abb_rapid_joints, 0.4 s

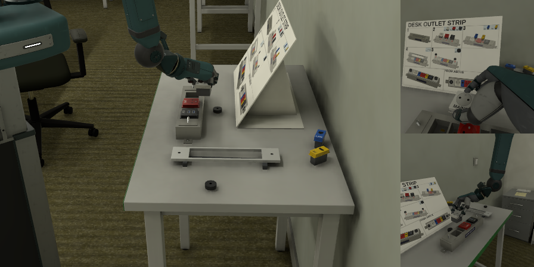R joints -86 68 104 -46 57, 68 608 958, -47 50 -73, 72 69 1, 25, tips 15 19 124, 16 74 126, 7 45 64. Torso joints 865. Base. Camera 1156 -211 1536, -71 52 -48, 60 80 -2
MoveAbsJ [-85.8,67.6,103.7,-46.4,56.8], vmax, fine, tool0;
g_MoveTo 25.2;
Set_thumb [15.3,19.1,124.4];
Set_index [16.0,73.9,125.5];
Set_middle [6.5,44.7,63.7];
Set_torso [865.0];
Set_base [0.0,0.0,0.0];

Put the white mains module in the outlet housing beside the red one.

MoveAbsJ [-91.8,69.8,100.5,-45.0,56.9], vmax, fine, tool0;
g_MoveTo 10.1;
Set_thumb [16.3,33.1,121.4];
Set_index [17.0,60.9,122.5];
Set_middle [6.5,44.9,62.5];
Set_base [0.3,0.0,0.0];
